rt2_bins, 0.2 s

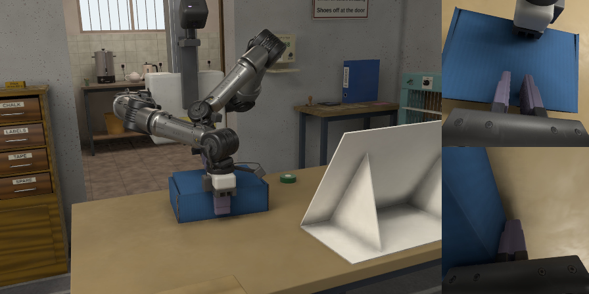R 697 -60 31, -1 0 -100, 100 -4 -1, 0. L 553 -43 111, 71 -3 -71, -4 -100 0, 18. Base. Camera 1599 -323 431, -93 27 -24, 29 96 -3

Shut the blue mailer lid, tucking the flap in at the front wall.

0 128 128 127 128 128 128 254 127 128 118 128 128 128 204 128 128 128
